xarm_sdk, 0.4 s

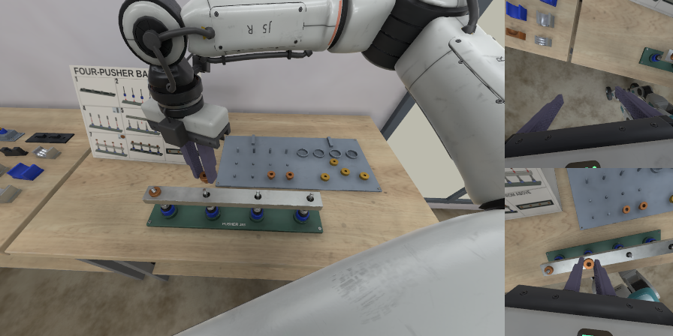R 409 -12 167, 0 0 -100, -67 -74 0, 25. L 392 442 257, 0 0 -100, 0 -100 0, 128. Base. Head -20 50. Camera 142 -26 479, 60 -22 -77, -34 -94 0
right.set_servo_cartesian([408.9, -12.1, 166.8, -180.0, 0.0, -42.2])
right.set_gripper_position(163)
left.set_servo_cartesian([391.6, 442.5, 256.6, 180.0, 0.0, 0.0])
left.set_gripper_position(850)
base.move(0.0, 0.0, 0.0)
head.move(-20.0, 49.9)

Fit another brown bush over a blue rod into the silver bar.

right.set_servo_cartesian([395.8, -1.2, 161.8, -180.0, 0.0, -42.3])
right.set_gripper_position(0)
left.set_servo_cartesian([391.4, 442.5, 256.7, 180.0, 0.0, 0.0])
head.move(-19.9, 49.9)
